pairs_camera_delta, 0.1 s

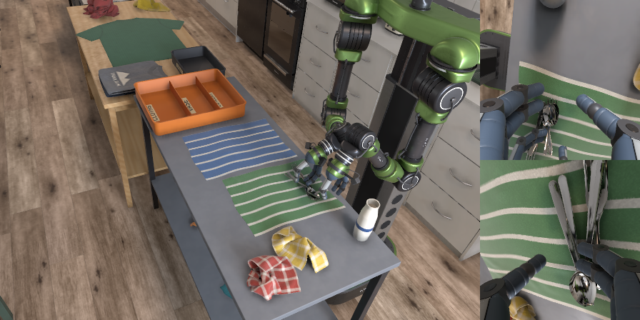R 242 76 1513, -41 79 46, 83 11 55, 38, tips 0 -26 145, 12 30 148, -12 27 148. L 324 117 1387, -6 76 65, -81 34 -47, 40, tips 0 29 146, 12 -28 147, -12 -28 147. Base. Camera 1083, 5 -75 -65

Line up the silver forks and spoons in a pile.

R: position x=+4 y=-10 z=-4 rotation rx=+1.4 ry=+1.5 rz=-1.6 grip=+16 thumb thumb_x=+0 thumb_y=-3 thumb_z=+0 index index_x=+0 index_y=+6 index_z=-1 middle middle_x=+0 middle_y=+20 middle_z=+1 | L: position x=+0 y=+0 z=+0 grip=-1 thumb thumb_x=+0 thumb_y=-1 thumb_z=+0 index index_x=+0 index_y=+0 index_z=+0 middle middle_x=+0 middle_y=+0 middle_z=+0 | base forward=+0 left=+0 turn_left=+0.0
